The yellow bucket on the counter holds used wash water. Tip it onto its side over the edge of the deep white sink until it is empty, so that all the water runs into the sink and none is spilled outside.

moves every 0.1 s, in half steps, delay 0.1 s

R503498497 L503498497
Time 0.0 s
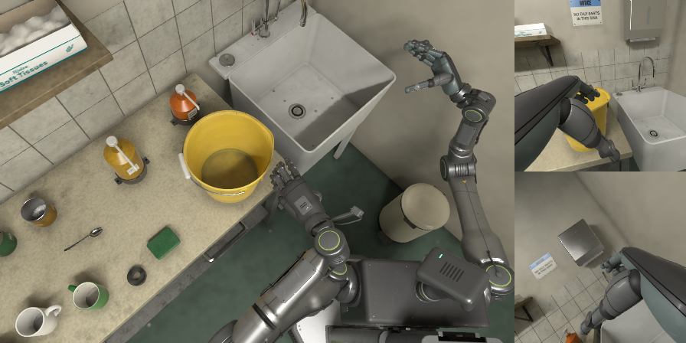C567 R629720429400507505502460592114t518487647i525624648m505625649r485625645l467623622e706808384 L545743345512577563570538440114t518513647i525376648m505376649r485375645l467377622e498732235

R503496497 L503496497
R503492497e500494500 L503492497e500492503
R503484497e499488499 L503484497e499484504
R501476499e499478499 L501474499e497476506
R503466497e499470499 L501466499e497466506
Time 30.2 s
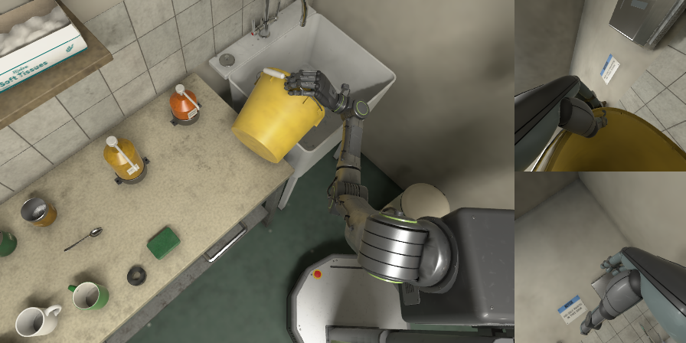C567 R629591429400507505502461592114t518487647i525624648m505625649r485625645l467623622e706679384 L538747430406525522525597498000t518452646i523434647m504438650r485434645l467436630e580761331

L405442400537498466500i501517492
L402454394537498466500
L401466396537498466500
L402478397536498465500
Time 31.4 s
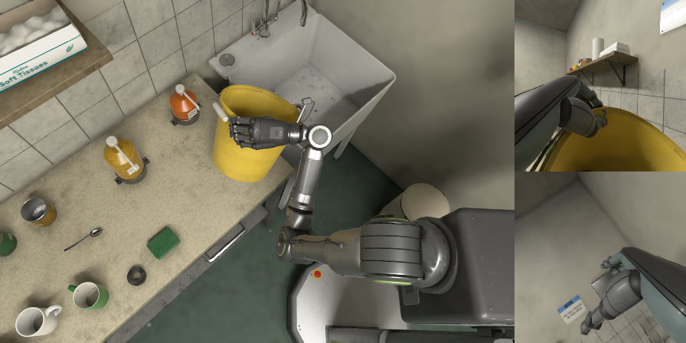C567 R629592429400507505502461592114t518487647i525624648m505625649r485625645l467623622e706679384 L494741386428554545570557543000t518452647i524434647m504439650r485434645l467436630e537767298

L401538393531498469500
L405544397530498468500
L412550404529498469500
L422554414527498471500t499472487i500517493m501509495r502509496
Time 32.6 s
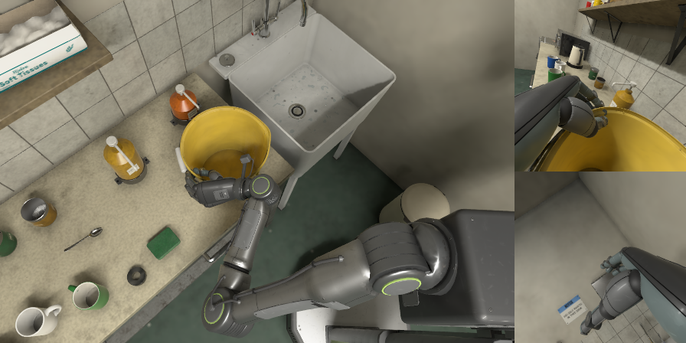C567 R629591429400507505502460592114t518487647i525624648m505625649r485625645l467623622e707679384 L465762357449555566582509556000t519452647i526434647m504439649r486434645l467436630e494740255

hold
hold
L499502499
hold
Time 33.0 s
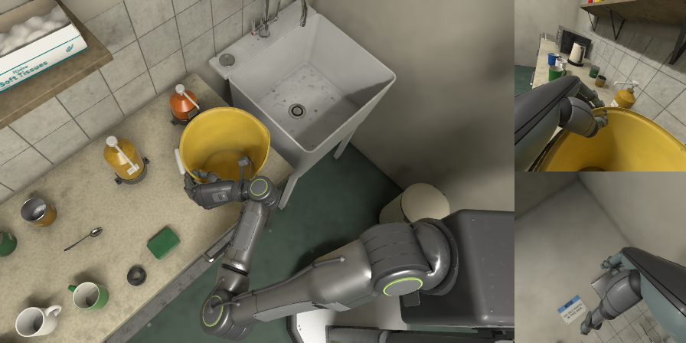C567 R629591429400507505502460592114t518487647i525624648m505625649r485625645l467623622e706679384 L465762356450555567582507556000t519452647i526434647m504439649r486434645l467436630e494739255

hold
hold
L499502499499498501500t498478491i498512495m501507497r500507497
L497502497t499492498i499504499m500502499r500502499
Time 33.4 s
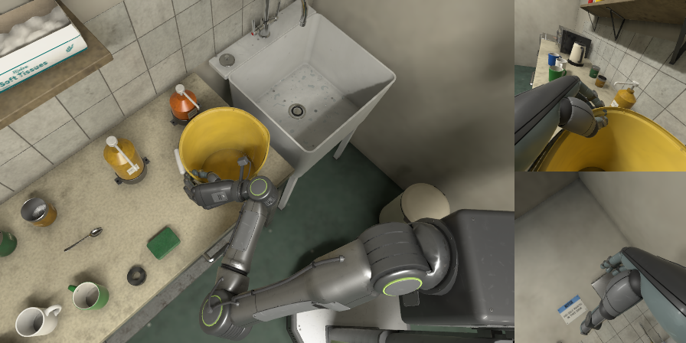C567 R629591429400507505502461592114t518487647i525624648m505625649r485625645l467623622e706679384 L465762356450555566582507556000t519452647i526434647m504439649r486434645l467436630e494739255

Lt500501500i501500500m500500499r500499500
L497502494i501499500m500499500l500499500
L497502494r500499500l500498500
L497500494t499500499i500498500m500499500r500499500l500498500
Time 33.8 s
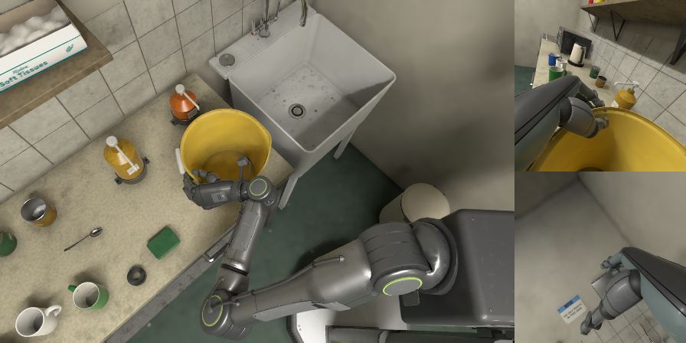C567 R629592429400507505502461592114t518487647i525624648m505625649r485625645l467623622e706679384 L464763356449555566582508557001t520455647i527435647m504437650r486432646l467436630e494739255

L497500494t500502499i500495500m500497499r501498499l500496500
L497498494499500501500t499507500i500489502m500490500r501494499l500493500
L499494496t498512501i500482503m500486500r500490499l500491500
L500486494499500504500t498513501i500477502m501482499r499489500l500489500
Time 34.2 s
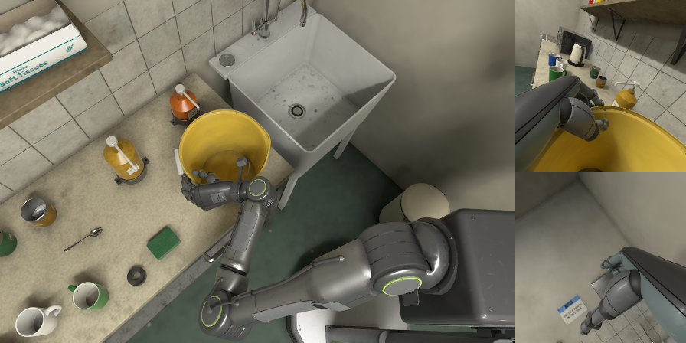C567 R629592429400507505502461592114t518487647i525624648m505625649r485625645l467623622e706679384 L464763356449555566582508557011t519459647i526429647m504430649r487428645l467430630e493738254

L501474496497502508500t499512501i498474501m501480498r499494500l501489500
L504462496496502516500t500511500i497474499m502481497r499493499l500488500
L504444496496504521500t500511500i496474498m502483497r500491499l500486500
L506432494495504527500t500511500i496474497m502485497r500490498l500485500
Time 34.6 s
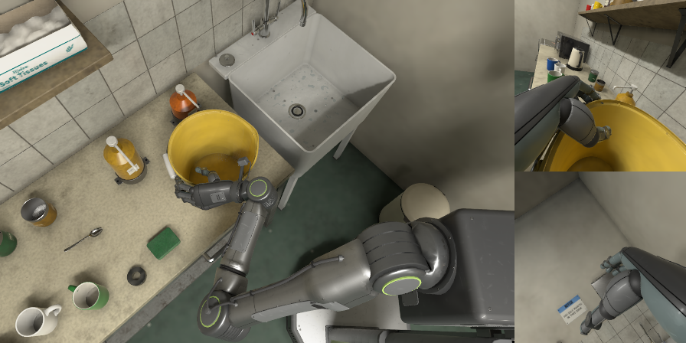C567 R629591429400507505502460592114t518487647i525624648m505625649r485625645l467623622e706679384 L463760355447554565582513555051t518474648i525406648m504406647r485410645l468415630e493738254

L506424492494504531500t500511500i497476497m502487498r500487498
L506420486493504535500t500513500i497478497m503489499r500487498l500490500
L507422476492506538500t500516500i497479497m503491500r501489499l500492500
L507424468491506539500t500518500i497481497m503492501r501491500l500492499
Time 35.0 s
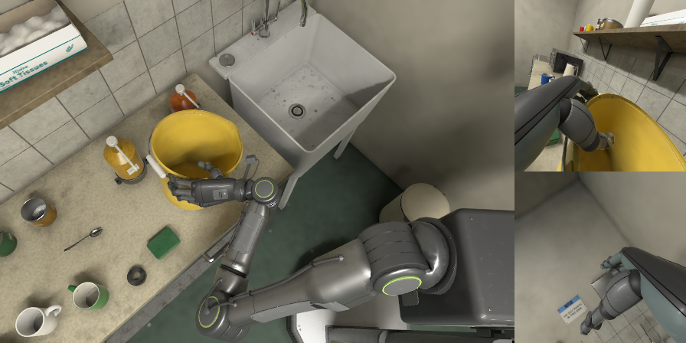C567 R629592429400507505502461592114t518487647i525624648m505625649r485625645l467623622e707679384 L464748354441548565580529552086t518489648i524385647m504386645r484390642l467398630e492737254

L510430453491506539500t500518499i498482497m504493501r502493500l500493498
L509434441492506538500t500515498i498483496m504493501r502494500l499489496
L512444424492506538500t500508499i500498499m502491500r500494501l499488495
L512450410492506538500t500504500i502508504m501490500r499495502l499489495
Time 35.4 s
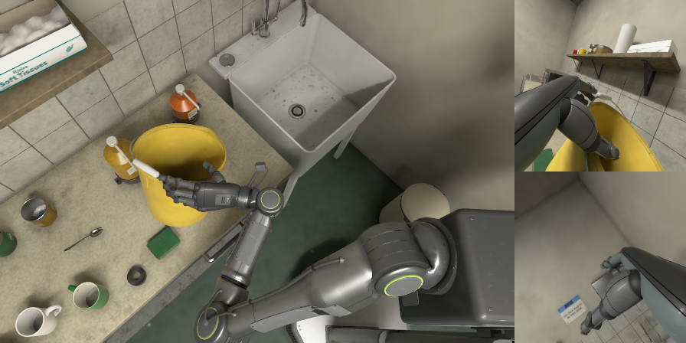C567 R629591429400507505502460592114t518487647i525624648m505625649r485625645l467623622e707679384 L465736346433537565573549547114t518512647i523364643m508374647r486378643l467384626e492732244

L513460395492506538500t500502500i502510504m498498501r499497502l500493496
L514466386494506534500i502507503m498504502
L513476387495504530500m497506502
L513484395497504525500
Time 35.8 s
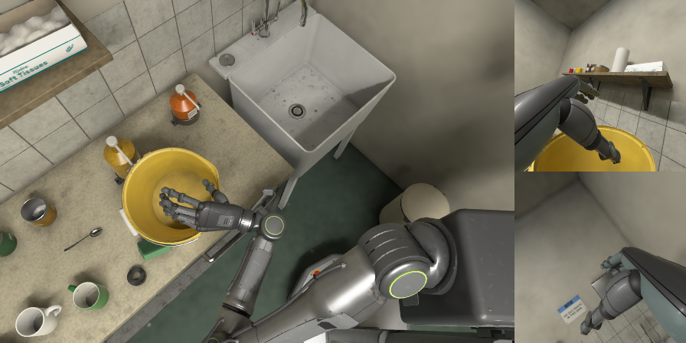C567 R629591429400507505502460592114t518487647i525624648m505625649r485625645l467623622e707679384 L466730329429527565564564542114t518513647i525375648m506374649r485375644l468380624e495724226

L511492420498502518500
L508496442498502513500
hold
L503498483
